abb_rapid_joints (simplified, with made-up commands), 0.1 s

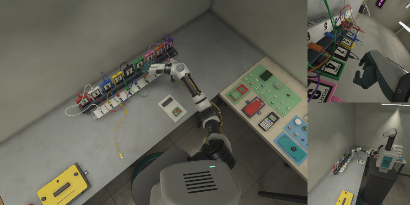R joints 22 36 83 106 -49 -147, 635 -320 197, 99 7 -13, -6 99 10, 7, tips 18 31 106, 18 63 107, 6 43 73, -10 40 65, -22 39 59. Torso joints 423. Base. Camera 100 37 1143, 29 -24 -93, -62 -78 1
MoveAbsJ [22.1,35.8,82.5,106.2,-48.6,-147.2], v10, fine, tool0;
g_MoveTo 7.2;
Set_thumb [17.6,31.0,105.6];
Set_index [17.9,62.9,106.6];
Set_middle [6.1,43.4,72.9];
Set_ring [-9.6,40.5,65.2];
Set_little [-21.5,39.0,59.1];
Set_torso [423.1];
Set_base [0.0,0.0,0.0];

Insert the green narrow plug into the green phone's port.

MoveAbsJ [21.6,39.0,84.8,104.2,-56.3,-131.5], v200, fine, tool0;
g_MoveTo 4.0;
Set_thumb [17.8,31.4,105.3];
Set_index [17.9,62.1,106.3];
Set_middle [6.1,43.4,72.7];
Set_little [-21.0,39.0,58.4];
Set_base [0.0,0.2,0.0];
